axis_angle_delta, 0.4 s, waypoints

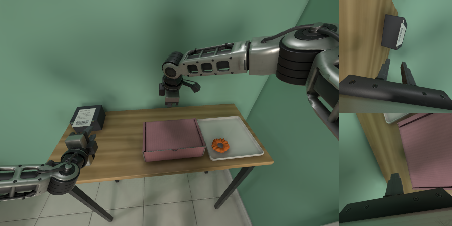R 584 -78 151, 30 4 -95, -95 10 -30, 0. L 513 241 101, 96 2 -28, 28 0 96, 30. Base. Camera 122 -12 528, 73 -11 -68, -14 -99 0

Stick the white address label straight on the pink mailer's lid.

right position: -0.2 0.0 0.8; rotation: -0.71 -0.39 0.59 5.5
left position: 2.3 6.9 -2.1; rotation: -0.02 -1.00 0.02 8.1
base: 0.0 0.0 0.0
